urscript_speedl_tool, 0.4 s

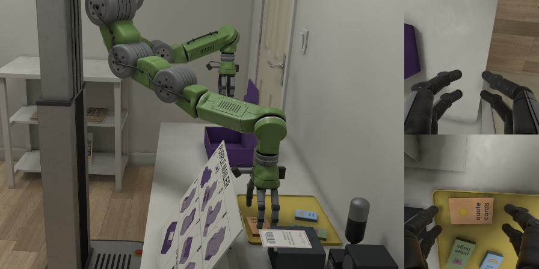R 192 637 1144, 0 100 0, -14 0 99, 104, tips 18 -60 147, 18 60 147, -18 60 147, -18 -60 147. L 130 547 1985, 2 99 -10, -12 10 99, 31, tips 18 23 147, 18 -23 147, -18 -23 147, -18 23 147. Base. Camera 689, 2 34 94, 100 -5 0

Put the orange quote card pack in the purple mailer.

speedl(in_tool([-0.002, 0.001, 0.071, 0.00, 0.00, 0.01]), a=5) # right
rq_move(45) # right
set_thumb([0.000, 0.000, 0.000]) # right
set_index([0.000, 0.000, 0.000]) # right
set_middle([0.000, 0.000, 0.000]) # right
set_ring([0.000, 0.000, 0.000]) # right
speedl(in_tool([0.000, 0.000, 0.000, 0.00, 0.00, 0.00]), a=5) # left
rq_move(193) # left
set_thumb([0.000, 0.000, 0.000]) # left
set_index([0.000, 0.000, 0.000]) # left
set_middle([0.000, 0.000, 0.000]) # left
set_ring([0.000, 0.000, 0.000]) # left
set_base([0.000, 0.000, 0.000])
